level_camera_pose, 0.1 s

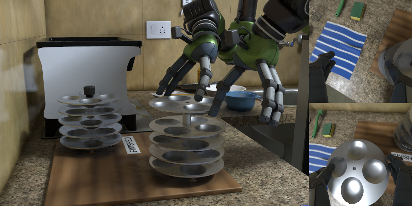R 58 143 752, -42 84 -35, -49 11 87, 123, tips 0 -70 145, 12 69 146, -12 71 146. L 154 150 601, -30 90 -33, -53 14 84, 120, tips 0 69 145, 12 -68 147, -12 -68 147. Camera 1188, 0 22 98, 100 0 0
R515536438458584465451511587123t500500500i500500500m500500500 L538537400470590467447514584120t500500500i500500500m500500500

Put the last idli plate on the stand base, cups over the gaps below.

R515536437458584465451511586108m500484504 L538538400470590468448513584126t500508497
